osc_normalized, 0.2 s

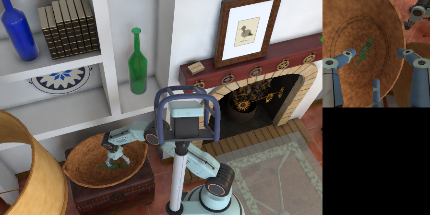R 238 511 224, 4 -13 -99, -100 -5 -3, 105, tips 0 -61 147, 52 31 147, -52 30 147. Camera -606 351 2007, 56 -5 -83, -4 -100 3

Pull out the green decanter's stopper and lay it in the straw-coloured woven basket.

[-0.005, -0.008, 0.016, 0.000, 0.000, 0.000, -0.48, 0.000, 0.000, 0.000, 0.000, 0.000, 0.000, 0.000, 0.000, 0.000]
